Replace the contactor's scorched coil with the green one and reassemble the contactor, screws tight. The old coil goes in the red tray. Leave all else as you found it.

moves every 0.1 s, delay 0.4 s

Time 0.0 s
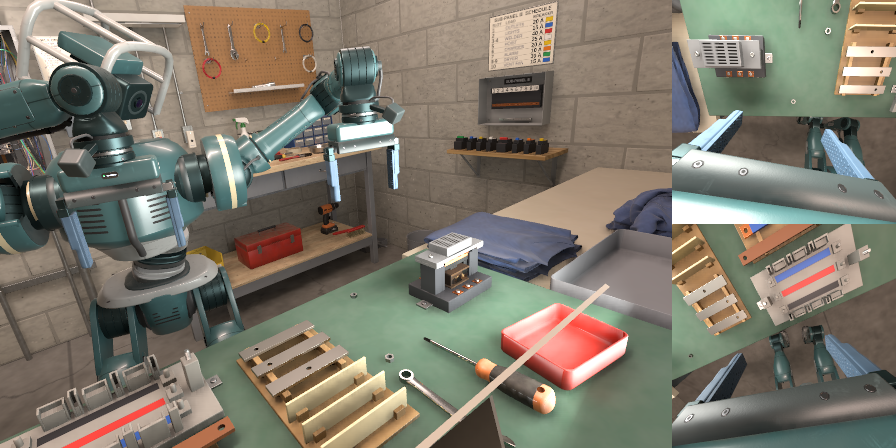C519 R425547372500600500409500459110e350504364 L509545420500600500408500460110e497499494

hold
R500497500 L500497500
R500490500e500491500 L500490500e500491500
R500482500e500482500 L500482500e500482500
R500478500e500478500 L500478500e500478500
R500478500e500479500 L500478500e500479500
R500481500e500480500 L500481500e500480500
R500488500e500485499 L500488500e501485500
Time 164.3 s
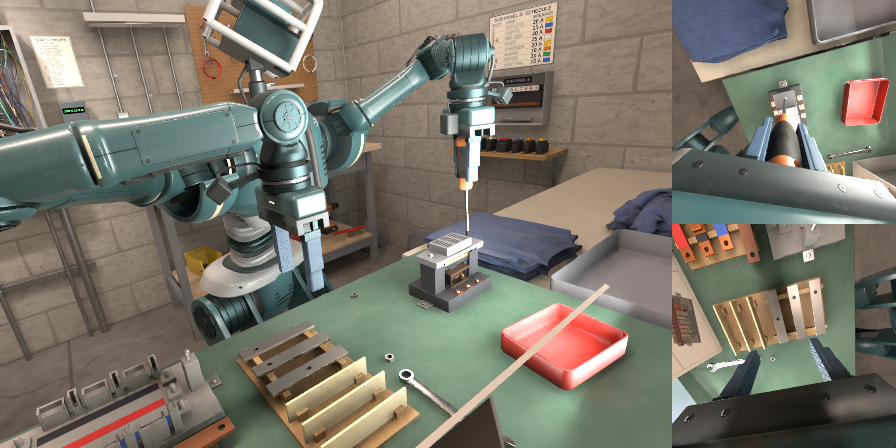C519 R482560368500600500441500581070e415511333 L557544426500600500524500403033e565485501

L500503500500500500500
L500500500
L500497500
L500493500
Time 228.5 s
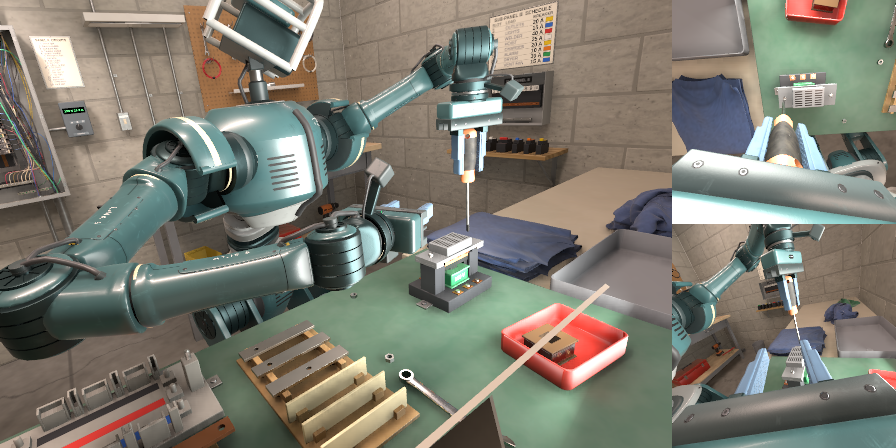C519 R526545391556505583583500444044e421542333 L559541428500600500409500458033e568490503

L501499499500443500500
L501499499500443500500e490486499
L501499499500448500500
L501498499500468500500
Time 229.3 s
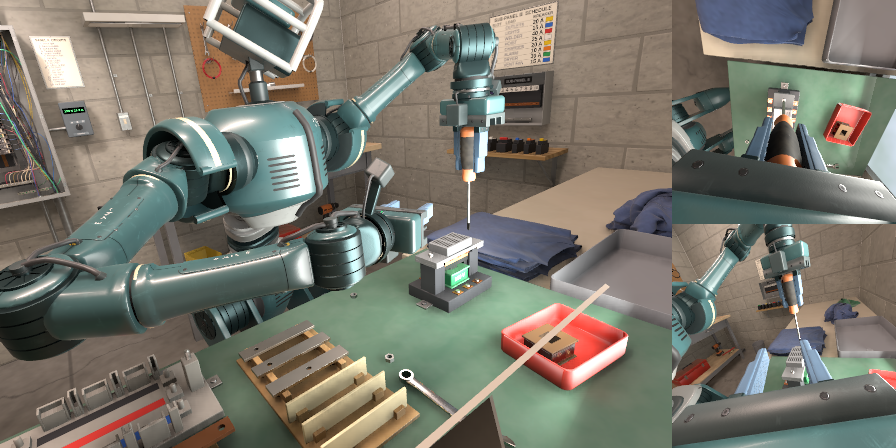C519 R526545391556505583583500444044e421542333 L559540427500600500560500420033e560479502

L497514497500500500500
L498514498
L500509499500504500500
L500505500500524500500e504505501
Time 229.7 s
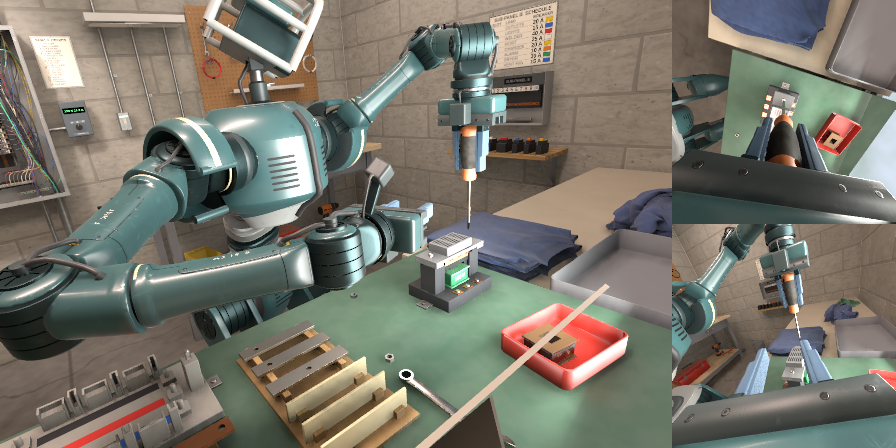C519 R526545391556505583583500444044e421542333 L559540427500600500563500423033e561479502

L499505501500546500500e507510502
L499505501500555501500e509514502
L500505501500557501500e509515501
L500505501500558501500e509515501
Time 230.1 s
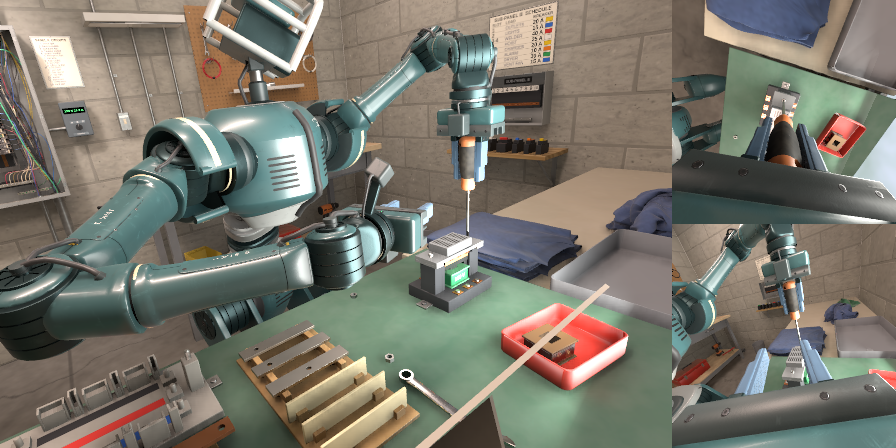C519 R526545391556505583583500444044e421542333 L559544426501600500558500418033e562481501

L500505501500558501500e509515501
L500505501500557501500e508515501
L500505501500558501500e507514501
L500505501500558501500e507514501
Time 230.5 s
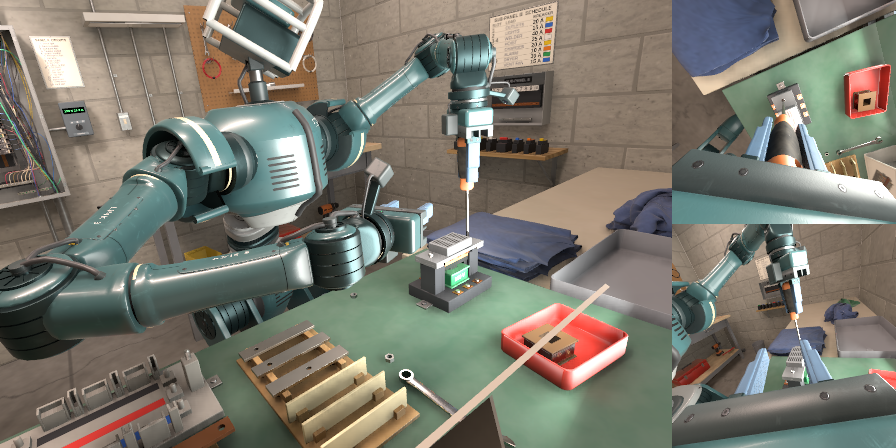C519 R526545391556505583583500444044e421542333 L558544427501600500479500402033e565486502

L500505501500558501500e506513500
L500505501500558501500e506513500
L500505501500558501500e506514500
L501506501500558501500e505513500
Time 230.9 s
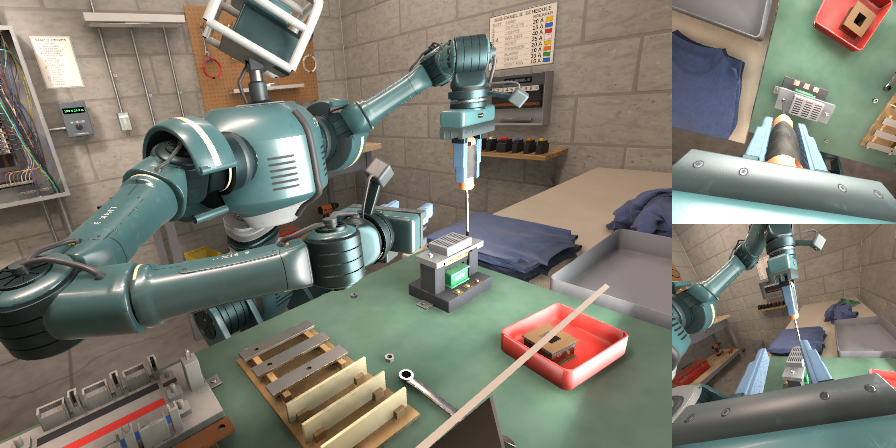C519 R526545391556505583583500444044e421542333 L558544427500600500412500453033e568491502

L501506501500558501500e505513500
L501506501500558501500e505513499
L501506501501558501500e504511499
L501506500501557501500e504511498
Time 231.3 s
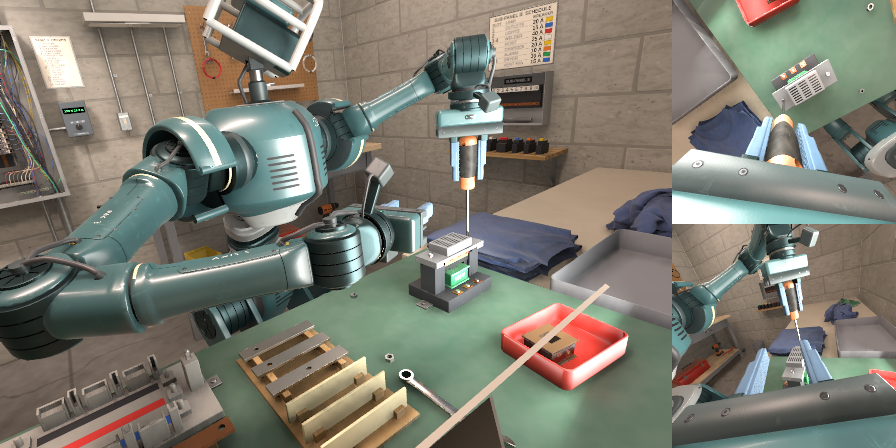C519 R526545391556505583583500444044e421542333 L558544427501600500407501537033e570496502

L501506500501558501500e504512498
L501506500501558501500e503510498
L501506500501558501500
L500506500501558501500
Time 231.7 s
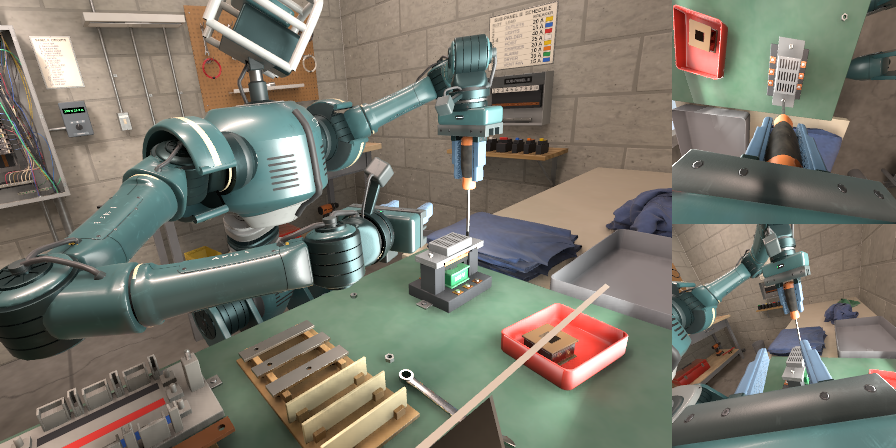C519 R526545391556505583583500444044e421542333 L559544427501600500469501595033e571500501

L500506500500554501500e503510499
L500506500500534501500
hold
hold
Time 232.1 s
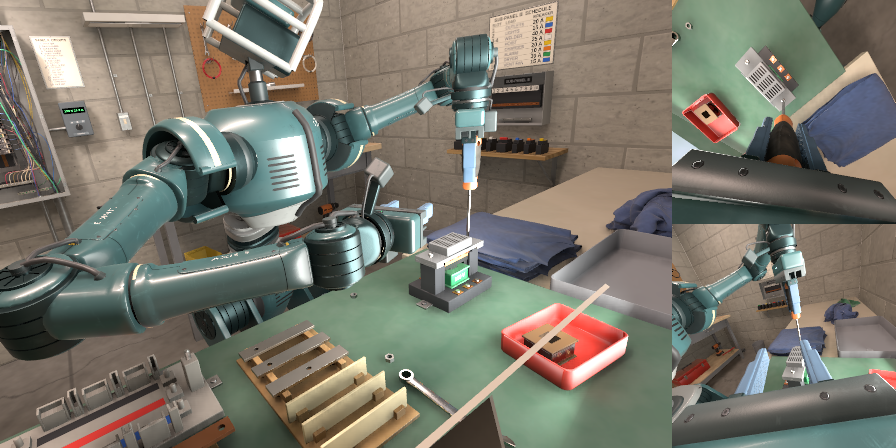C519 R526545391556505583583500444044e421542333 L559544427501600500553500585033e573504500

hold
L500499501
L500494501501497500500
L500492501501477500500
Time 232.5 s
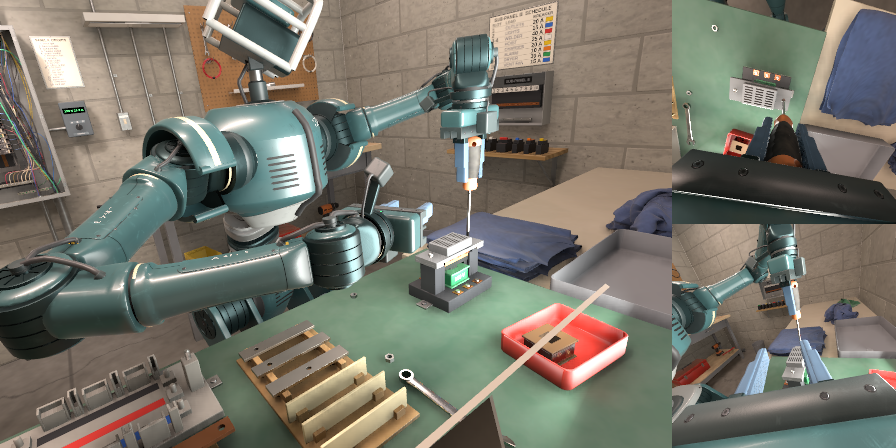C519 R526545391556505583583500444044e421542333 L559544427501600499582500557033e573504500

L500495501500454500500e497490502
L500499502500445500500e497490504
L500499502500443500500
L500498501500443500500e497491503
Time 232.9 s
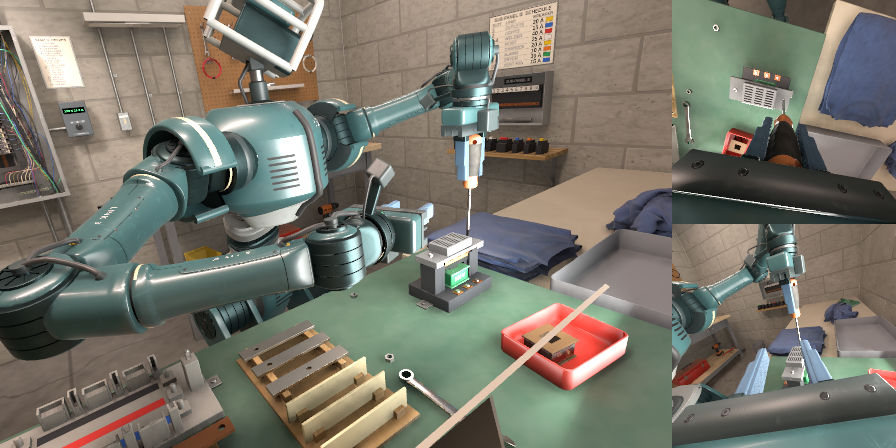C519 R526545391556505583583500444044e421542333 L559542427500600500572499569033e572503499

L500498500500443500500
L500498500500444500500e496489502
L499499500500443500500
L499499501500443500500
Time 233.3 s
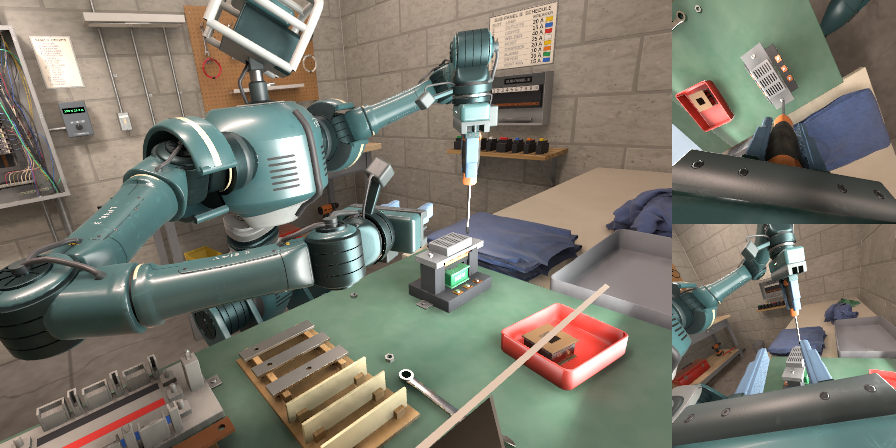C519 R526545391556505583583500444044e421542333 L559542428500600500495500600033e571499501

L499499500500444500500e495488502
L499499500500443500500
L499498499500443500500
L500498499500443500500e495489500
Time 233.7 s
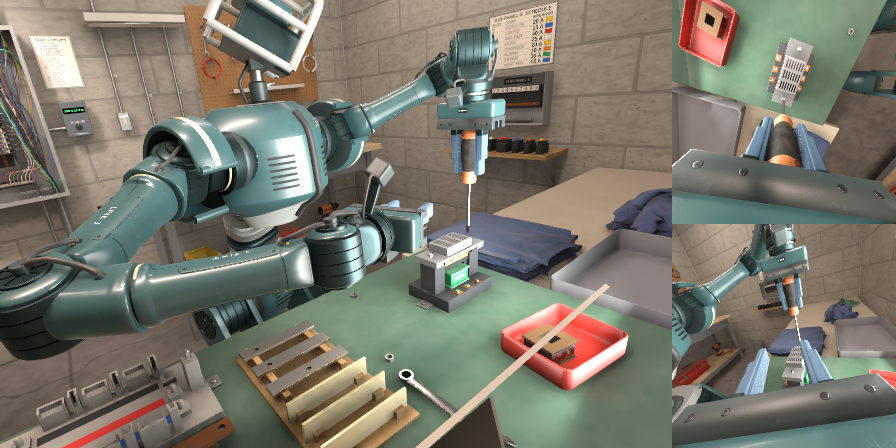C519 R526545391556505583583500444044e421542333 L559541428500600500427500569033e570496502

L500499499500443500500
L500499499500444500500e493488501
L500499500500443500500
L501498499500443500500e493487500
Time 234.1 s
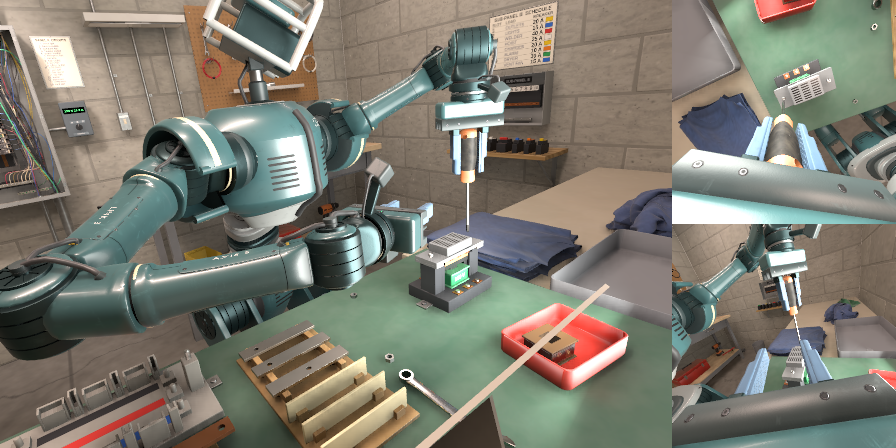C519 R526545391556505583583500444044e421542333 L559541428500600500401500489033e568492502

L501499499500443500500
L501499500500443500500e492487500
L501499500500444500500
L501498500500444500500e490486500
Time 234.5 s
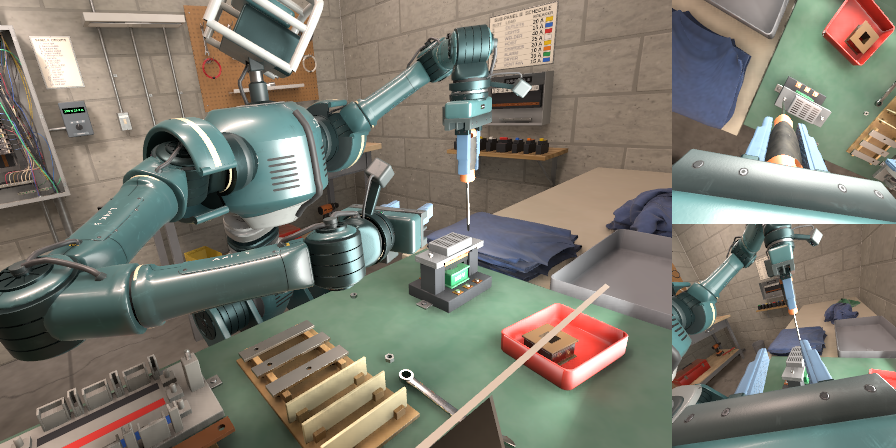C519 R526545391556505583583500444044e421542333 L559540427500600500454500411033e564485502

L502498500500447500500
L501499500500467500500
L500500500
hold
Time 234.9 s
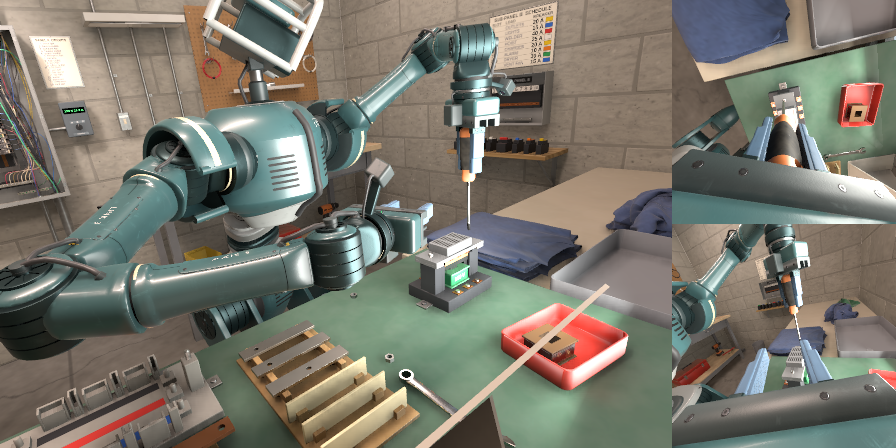C519 R526545391556505583583500444044e421542333 L559540427500600500528500404033e562481502

hold
L498507498
L496514496
L497514497
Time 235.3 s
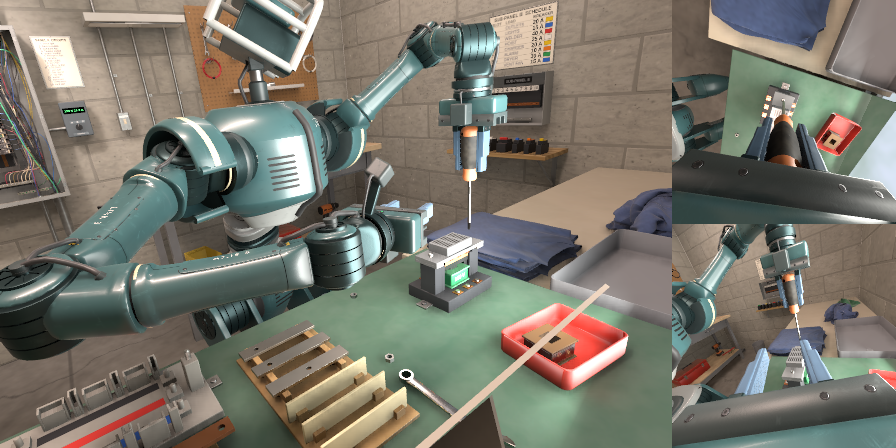C519 R526545391556505583583500444044e421542333 L560540427500600500564500423033e559477502

L499509499499504500500
L499505500499524500500e503505501
L499505500499545500500e507510502
L499505500500555500500e510514502
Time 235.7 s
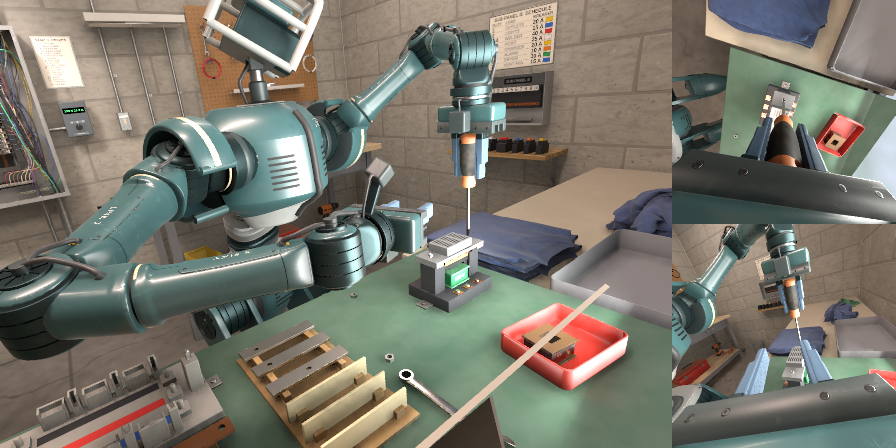C519 R526545391556505583583500444044e421542333 L559544426500600500563500423033e560478500

L499505500500557501500e510515502
L500505501499558501500e510516503
L500505501499558501500e509516503
L500505501499557501500e508515502
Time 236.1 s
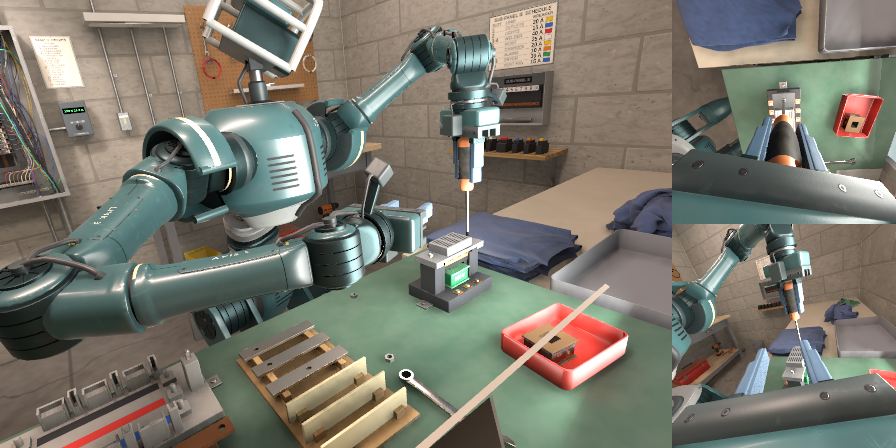C519 R526545391556505583583500444044e421542333 L558544426501600500522500403033e561480501

L500505501500557501500e508515502
L500505501500558501500e508515501
L501505501500558502500e507514501
L501505501500557502500e506513501
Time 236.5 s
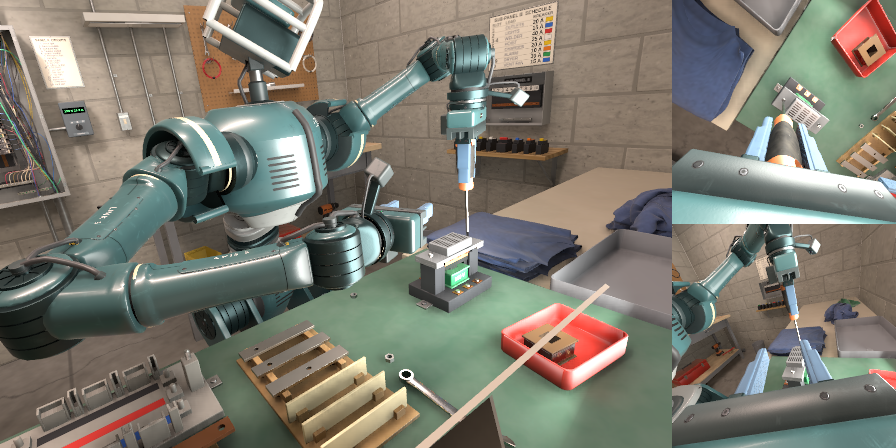C519 R526545391556505583583500444044e421542333 L558544427501600500431501427033e566487502

L501505501500557501500e506514501
L500505501500558501500e506513500
L501505501500558501500e506513500
L501505500500558501500e505512499
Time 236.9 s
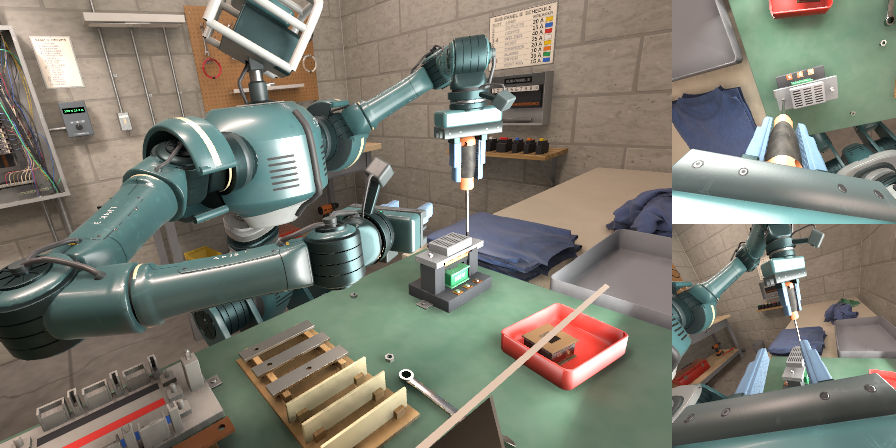C519 R526545391556505583583500444044e421542333 L558544427500600500400500505033e568492502

L501505500501558501500e504512498
L501505500501558501500e504512498
L501505500501557501500e504512498
L501506500501557501500e504511498
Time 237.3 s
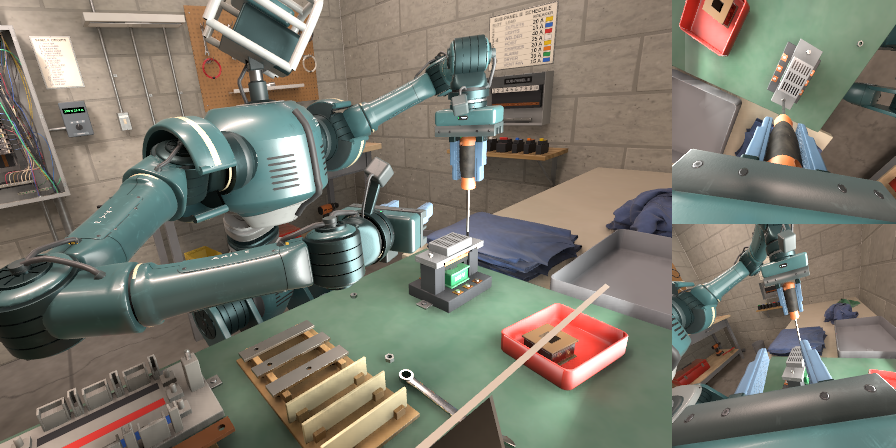C519 R526545391556505583583500444044e421542333 L559544428501600500440501580033e570497501

L501506499501558501500e503510498
L501506499501558501500e503510498
L501506499501554501500e503510498
L500506500500533501500
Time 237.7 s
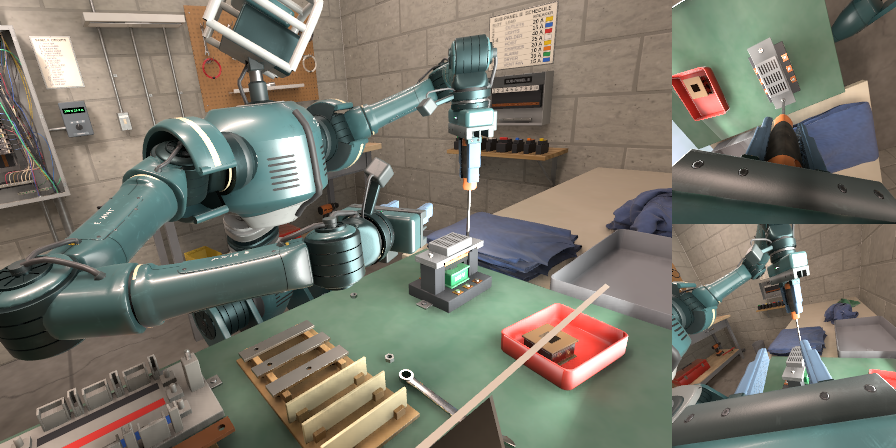C519 R526545391556505583583500444044e421542333 L559544427501600500523500597033e572501500

L500506501500512501500
hold
hold
L500499500
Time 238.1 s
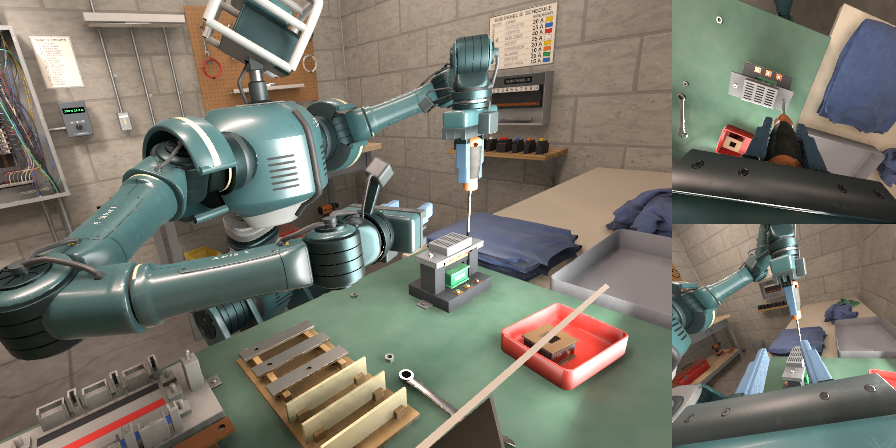C519 R526545391556505583583500444044e421542333 L559544427501600500581499558033e572503499

L500493500501496501500
L500492501500476500500
L500495502500454499500e497490502
L501498502500445500500e497489504
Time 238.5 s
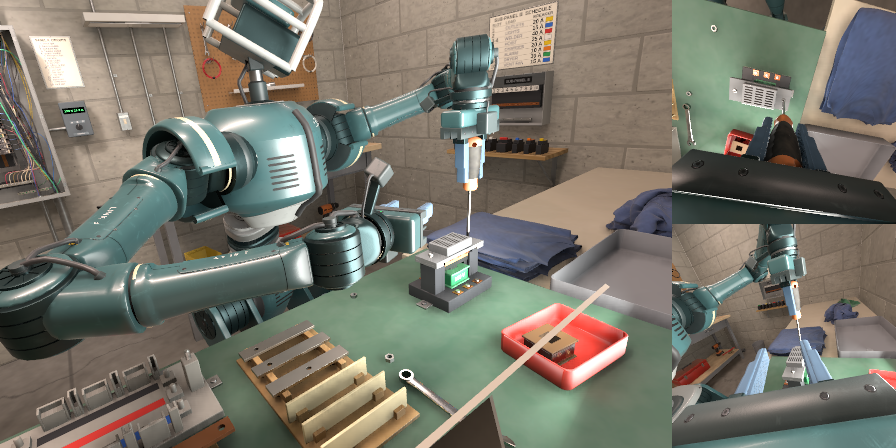C519 R526545391556505583583500444044e421542333 L559544427501600500583500557033e573504499

L501499502500443500500
L499499502500443500500
L499498501500444500500e496490503
L499498501500444500500
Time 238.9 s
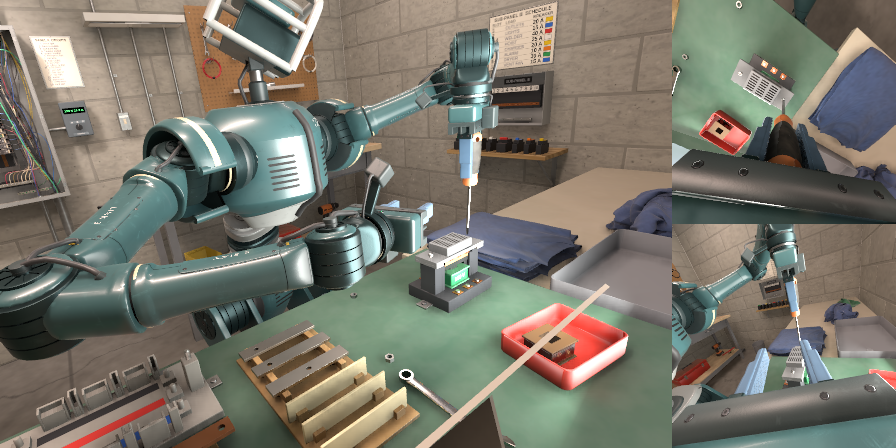C519 R526545391556505583583500444044e421542333 L559542427500600500538500593033e571500500

L499499501500443500500e495488502
L499499500500443500500
L499498500500443500500
L499499500500443500500e495489501
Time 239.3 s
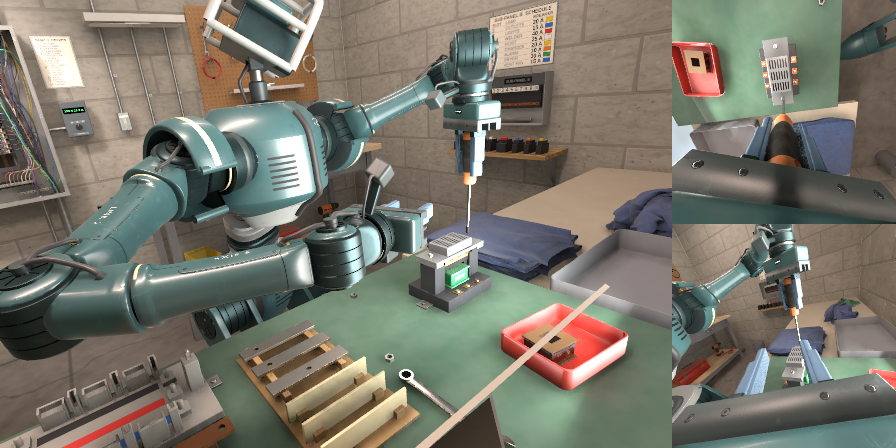C519 R526545391556505583583500444044e421542333 L559542428500600500454500589033e570496502

L499499499500443501500
L499498499500443500500e494488501
L500499499500443500500
L500499499500443500500e493487500
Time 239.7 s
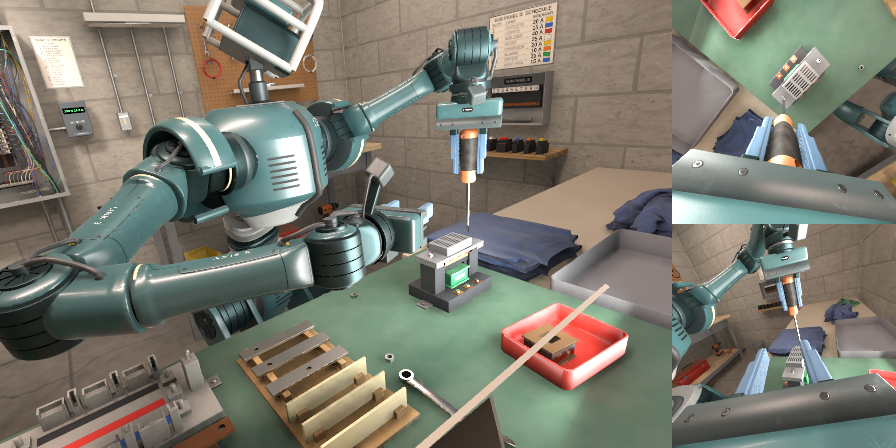C519 R526545391556505583583500444044e421542333 L559541428500600500402500521033e568492502

L500499499500443500500
L500498499500443500500e492486500
L501498499500444500500
L501498498500444500500e491486499
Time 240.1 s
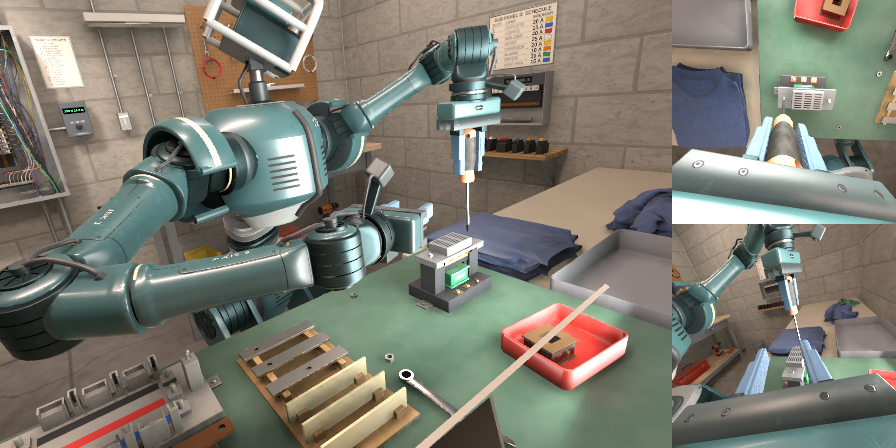C519 R526545391556505583583500444044e421542333 L559541428500600500421500439033e565486502

L501499499500443500500
L502499500500443500500e489486499
L502499500500447500500
L501499500500467500500
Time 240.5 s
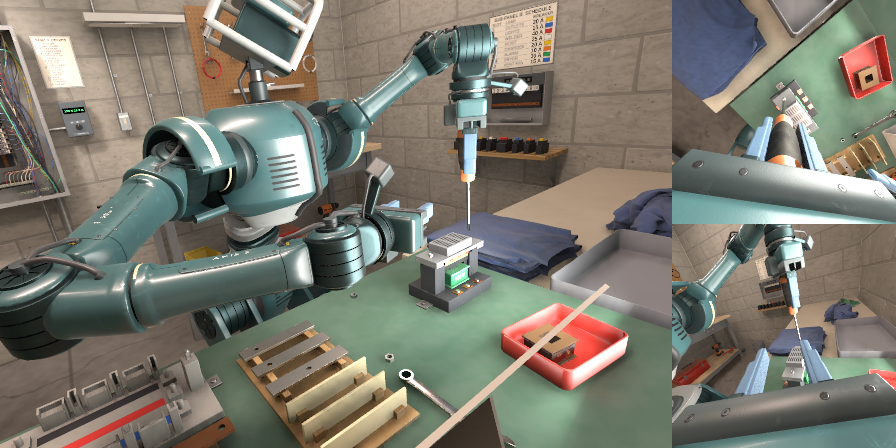C519 R526545391556505583583500444044e421542333 L559540427500600500495500400033e562480502

hold
L500500500
hold
L499501500
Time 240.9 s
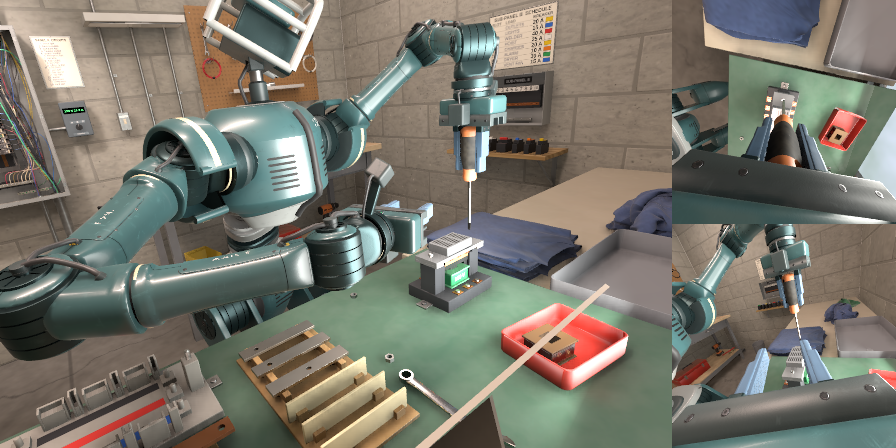C519 R526545391556505583583500444044e421542333 L560540427500600500563500422033e558476502

L498507499
L496514497
L497514498
L499509499500504500500
L499505500500524500500e504505501
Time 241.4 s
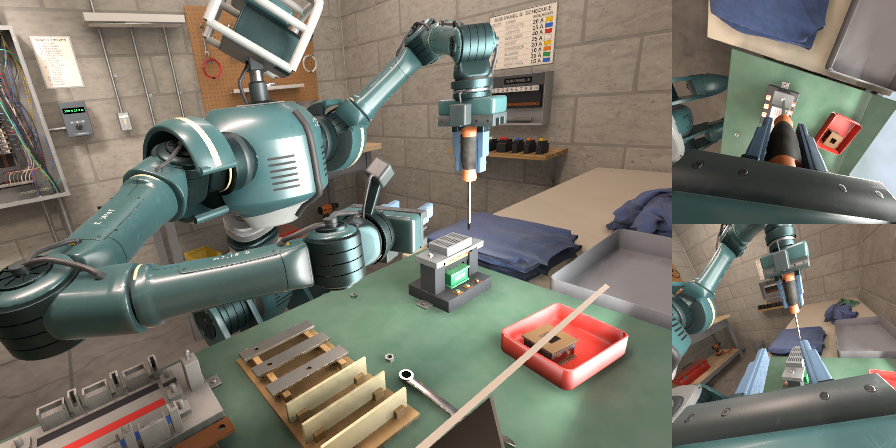C519 R526545391556505583583500444044e421542333 L559541427500600500563500423033e558476501

L499504501500545500500e508510502
L499505501500555501500e511515504
L500505501500558501500e511516504
L500505501499558501500e510516504
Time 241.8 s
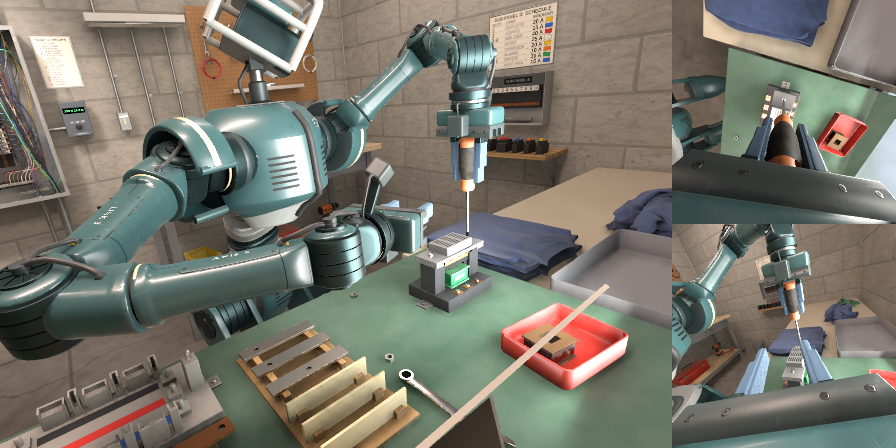C519 R526545391556505583583500444044e421542333 L558545426501600500550500414033e559477500

L500505501499558501500e510516504
L500505501499558501500e509515503
L500505501499557501500e509515503
L500505501500557501500e508515502
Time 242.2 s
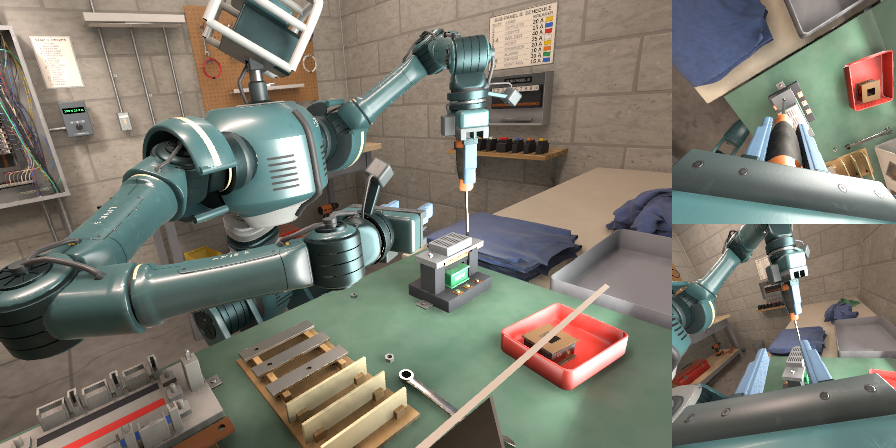C519 R526545391556505583583500444044e421542333 L558545427501600500479501402033e562482501

L501505501500558501500e508515502
L501505501500558502500e507515502
L501505501500558502500e506513501
L501505501500558501500e506514501
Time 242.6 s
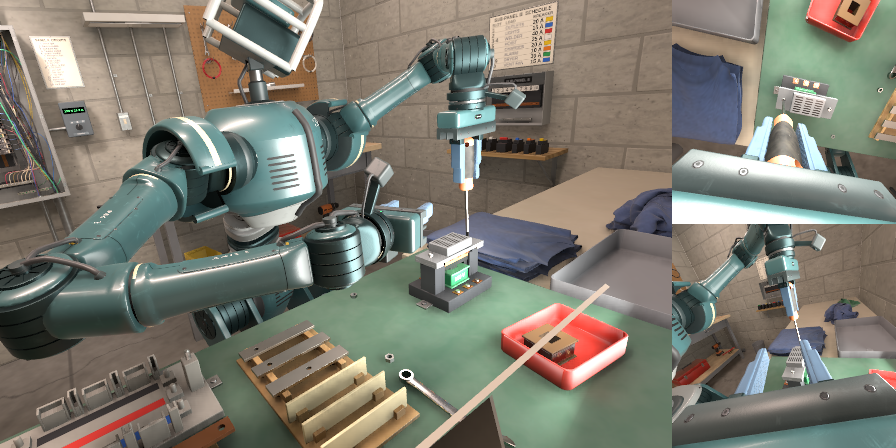C519 R526545391556505583583500444044e421542333 L558545427501600500407501463033e566488502

L501505500500558501500e506514500
L501505500500557502500e506514499
L501505500500557502500e505512499
L501505500500557502500e504511498
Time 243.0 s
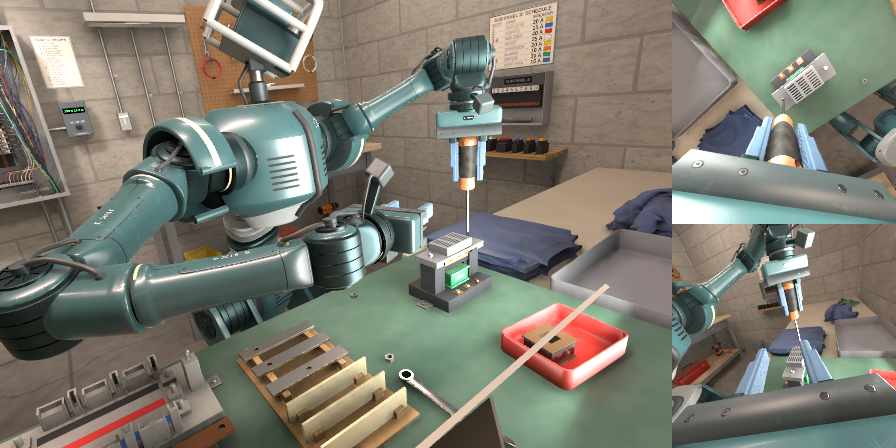C519 R526545391556505583583500444044e421542333 L559545428501600500412501548033e569493502

L501505499501558501500e504512497
L500505499501558501500e504512496
L500506499501558501500e504511497
L500506499501558501500e503510497
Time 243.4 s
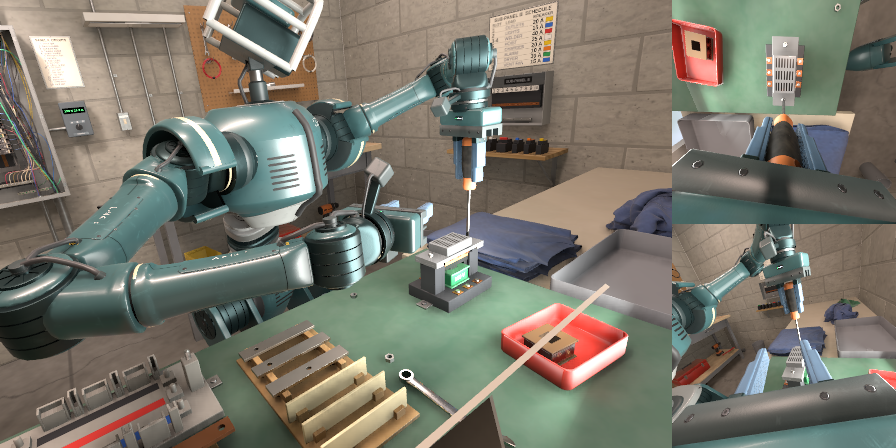C519 R526545391556505583583500444044e421542333 L559545428501600500480501598033e571498502

L500506499501554501500e503510497
L500506500501534501500
hold
hold
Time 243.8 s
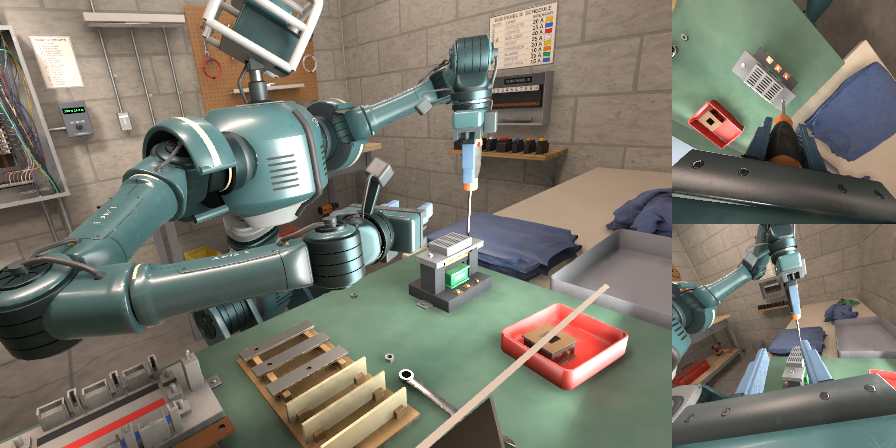C519 R526545391556505583583500444044e421542333 L559545427501600500562499578033e572501500

hold
L500499501
L500493501501497501500
L500492502501476501500
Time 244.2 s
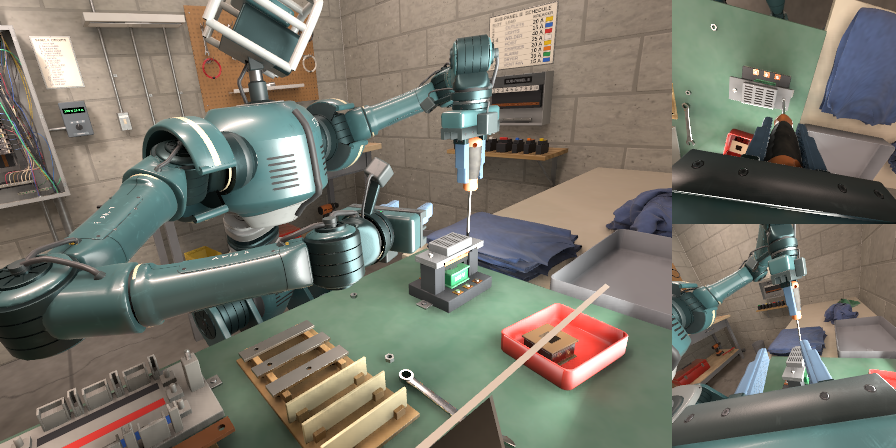C519 R526545391556505583583500444044e421542333 L559545426501600500582499557033e572503500

L500495502500454500500e497490503
L501498502500445500500e496488504
L500498502500444500500
L500498502500444500500
L499499501500443500500e496490503
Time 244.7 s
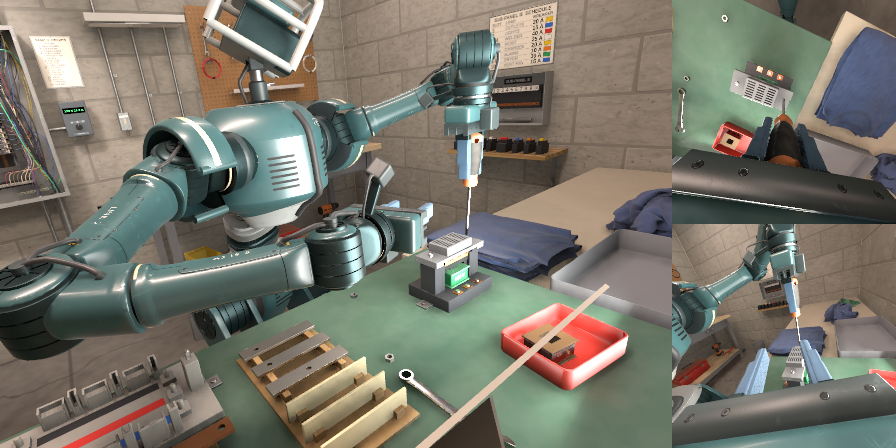C519 R526545391556505583583500444044e421542333 L559542427500600500556500583033e572500500

L499499501500443500500
L499498501500443500500
L499499501501443500500e495488502
L499499500501443500500
